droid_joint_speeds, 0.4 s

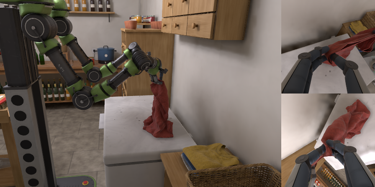R joints 6 21 109 51 -72 148, 666 -135 1176, 36 44 -82, -65 -51 -56, 0, tips 0 -9 145, 12 3 147, -12 4 146. L joints 0 24 104 63 -100 76, 662 68 1171, 58 -41 -70, -47 -87 13, 0, tips 0 5 146, 12 -6 147, -12 -4 147. Torso joints 723. Base. Camera 392 -1234 1484, 14 94 -32, 99 -14 1

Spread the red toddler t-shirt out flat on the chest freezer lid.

[0.00, 0.00, 0.00, 0.00, 0.00, 0.00, 1.00, 0.000, 0.000, 0.000, 0.000, 0.000, 0.000, 0.000, 0.000, 0.000, 0.00, 0.00, 0.00, 0.00, 0.00, 0.00, 1.00, 0.000, 0.000, 0.000, 0.000, 0.000, 0.000, 0.000, 0.000, 0.000, 0.000, 0.000, 0.000, 0.000]
